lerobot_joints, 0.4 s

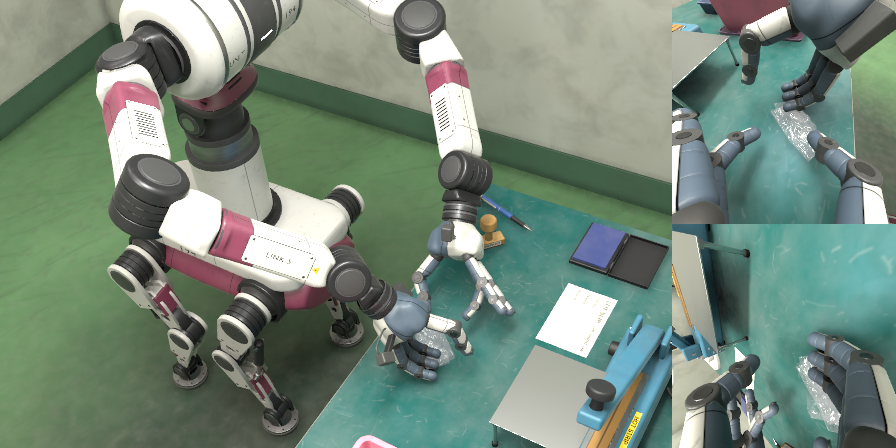R joints 111 47 50 85 -106 -20 -145, 742 -300 44, 60 22 -77, -72 -26 -64, 55, tips 0 -37 145, 23 35 147, 0 35 147, -23 35 147. L joints 92 -5 72 47 -43 -24 30, 699 -217 53, 24 -77 -59, -97 -23 -9, 53, tips 0 36 145, 23 -98 133, 0 -35 147, -23 -102 130. Torso joints 146. Camera 1226 -1113 1268, -46 56 -69, 83 54 -12
{"right_j1.pos": 111.1, "right_j2.pos": 46.9, "right_j3.pos": 50.5, "right_j4.pos": 85.2, "right_j5.pos": -106.3, "right_j6.pos": -19.6, "right_j7.pos": -145.0, "right_grip.pos": 43, "right_thumb_x.pos": 0.0, "right_thumb_y.pos": -37.3, "right_thumb_z.pos": 145.0, "right_index_x.pos": 23.0, "right_index_y.pos": 35.3, "right_index_z.pos": 146.9, "right_middle_x.pos": 0.0, "right_middle_y.pos": 35.1, "right_middle_z.pos": 146.6, "right_ring_x.pos": -23.0, "right_ring_y.pos": 35.2, "right_ring_z.pos": 146.8, "left_j1.pos": 91.6, "left_j2.pos": -5.0, "left_j3.pos": 72.0, "left_j4.pos": 46.6, "left_j5.pos": -43.3, "left_j6.pos": -23.7, "left_j7.pos": 30.1, "left_grip.pos": 42, "left_thumb_x.pos": 0.0, "left_thumb_y.pos": 36.3, "left_thumb_z.pos": 144.8, "left_index_x.pos": 23.0, "left_index_y.pos": -97.9, "left_index_z.pos": 133.3, "left_middle_x.pos": 0.0, "left_middle_y.pos": -34.7, "left_middle_z.pos": 146.6, "left_ring_x.pos": -23.0, "left_ring_y.pos": -101.7, "left_ring_z.pos": 130.1, "t1.pos": 146.0}

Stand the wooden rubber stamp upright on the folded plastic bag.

{"right_j1.pos": 111.1, "right_j2.pos": 46.9, "right_j3.pos": 50.5, "right_j4.pos": 85.2, "right_j5.pos": -106.4, "right_j6.pos": -19.6, "right_j7.pos": -145.0, "right_grip.pos": 43, "right_thumb_x.pos": 0.0, "right_thumb_y.pos": -36.9, "right_thumb_z.pos": 144.9, "right_index_x.pos": 23.0, "right_index_y.pos": 35.2, "right_index_z.pos": 147.0, "right_middle_x.pos": 0.0, "right_middle_y.pos": 34.9, "right_middle_z.pos": 146.6, "right_ring_x.pos": -23.0, "right_ring_y.pos": 34.9, "right_ring_z.pos": 146.8, "left_j1.pos": 93.8, "left_j2.pos": -4.2, "left_j3.pos": 70.7, "left_j4.pos": 49.4, "left_j5.pos": -43.1, "left_j6.pos": -22.7, "left_j7.pos": 32.5, "left_grip.pos": 43, "left_thumb_x.pos": 0.0, "left_thumb_y.pos": 36.2, "left_thumb_z.pos": 144.8, "left_index_x.pos": 23.0, "left_index_y.pos": -102.5, "left_index_z.pos": 128.6, "left_middle_x.pos": 0.0, "left_middle_y.pos": -35.4, "left_middle_z.pos": 146.6, "left_ring_x.pos": -23.0, "left_ring_y.pos": -103.5, "left_ring_z.pos": 129.1, "t1.pos": 146.0}
